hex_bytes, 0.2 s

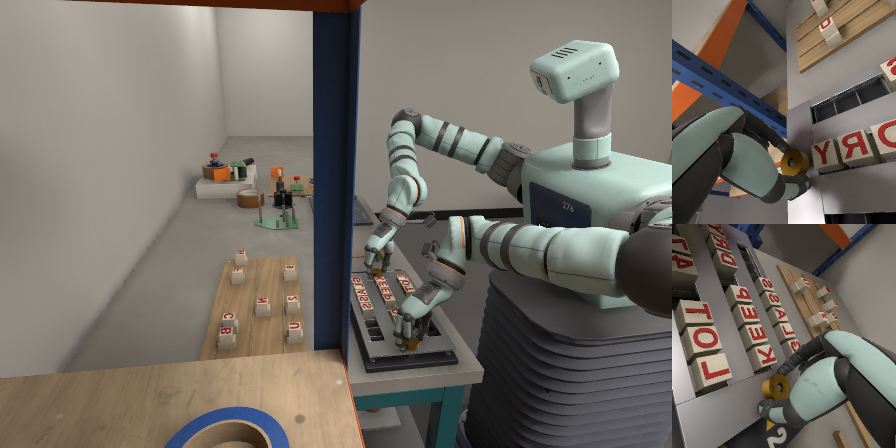R 106 433 784, 0 100 2, -78 1 -62, 18, tips 13 18 104, 14 61 105, 6 36 57. L 141 433 536, 0 100 1, 80 -1 59, 18, tips 14 -19 104, 12 -62 105, 6 -36 56. Base. Camera 470, 1 37 93, 100 -2 0

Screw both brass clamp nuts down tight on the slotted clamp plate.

7F07F87FA7F67F6646C4080080080080080080080080481C8108037FC816809647C367F280D80080080080080080281D800800800
